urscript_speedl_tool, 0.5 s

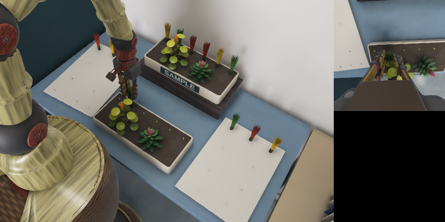R -116 906 722, 0 100 0, 81 -1 -58, 26. Base. Camera 1053, 3 82 58, 100 -3 0

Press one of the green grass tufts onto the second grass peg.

speedl(in_tool([0.000, 0.001, 0.000, -0.01, 0.00, 0.00]), a=5)
rq_move(167)
set_base([0.000, 0.000, 0.000])
